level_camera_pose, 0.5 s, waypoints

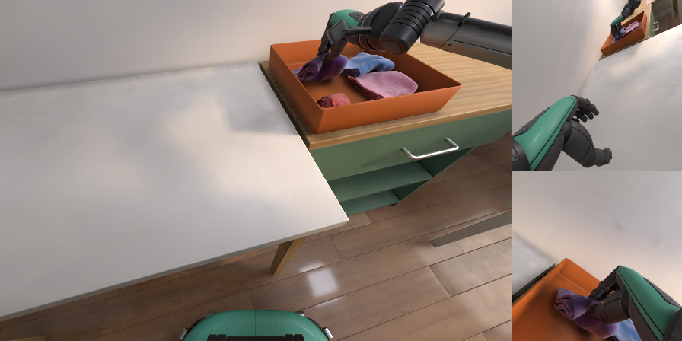R 179 203 531, -11 85 51, -19 -52 83, 5, tips 9 32 125, 22 50 126, 3 54 129, -13 49 123, -28 49 109. L -470 156 169, 9 99 12, -55 15 -82, 66, tips 15 -6 124, 21 -88 125, 4 -88 125, -12 -88 121, -27 -88 110. Base. Head 0 32. Camera 1087, 0 80 59, 100 0 0
R545551383489585551481448583005t500500500i500500500m500500500r500500500l500500500 L382539292509599512445515418066t500500500i500500500m500500500r500500500l500500500 B500500500 E500500

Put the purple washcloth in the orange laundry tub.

R546558378489586550481449584000t511541481i497479490m502483491r501494497l500501500 Ll499499500
